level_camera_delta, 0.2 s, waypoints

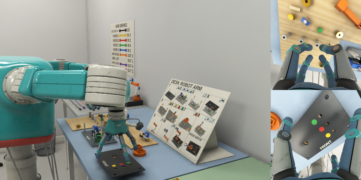R -68 392 867, 0 100 1, -91 1 -42, 126, tips 0 -73 123, 95 0 110, 0 72 124, -96 0 109. L -233 367 1393, 0 100 1, 100 0 -7, 27, tips 0 20 123, 20 0 123, 0 -20 123, -20 0 123. Base. Camera 450, 0 19 98, 100 1 0

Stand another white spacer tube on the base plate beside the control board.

R500500500t500500500i502500498m500500500r500500500 L500525500499500501501t500500500i500500500m500500500r501500500 B500500500
